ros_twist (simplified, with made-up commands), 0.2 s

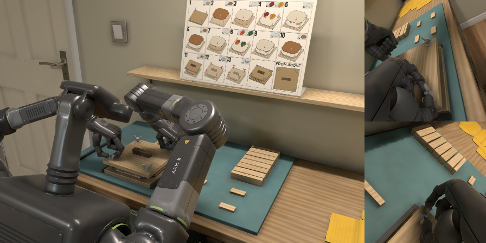R 596 1 63, 13 12 -99, 32 -94 -7, 1, tips 12 35 107, 20 58 107, 7 44 63, -10 43 56, -22 42 51. L 457 147 62, -2 -15 -99, -30 95 -13, 2, tips 22 -35 106, 19 -59 110, 6 -45 62, -10 -42 56, -22 -42 51. Base. Camera -238 -512 578, 80 46 -39, 49 -87 -1

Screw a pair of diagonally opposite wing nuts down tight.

right_twist: {linear: {x: 0.001, y: 0.005, z: 0.000}, angular: {x: 0.04, y: 0.05, z: -0.47}}
right_gripper: {position: 0.000}
right_thumb: {thumb_x: 0.000, thumb_y: 0.000, thumb_z: 0.000}
right_index: {index_x: 0.000, index_y: 0.000, index_z: 0.000}
right_middle: {middle_x: 0.000, middle_y: 0.000, middle_z: 0.000}
right_ring: {ring_x: 0.000, ring_y: 0.000, ring_z: 0.000}
right_little: {little_x: 0.000, little_y: 0.000, little_z: 0.000}
left_twist: {linear: {x: 0.000, y: 0.000, z: 0.000}, angular: {x: 0.00, y: 0.00, z: 0.00}}
left_gripper: {position: 0.000}
left_thumb: {thumb_x: 0.000, thumb_y: 0.000, thumb_z: 0.000}
left_index: {index_x: 0.000, index_y: 0.000, index_z: 0.000}
left_middle: {middle_x: 0.000, middle_y: 0.000, middle_z: 0.000}
left_ring: {ring_x: 0.000, ring_y: 0.000, ring_z: 0.000}
left_little: {little_x: 0.000, little_y: 0.000, little_z: 0.000}
cmd_vel: {linear: {x: 0.000, y: 0.000}, angular: {z: 0.00}}
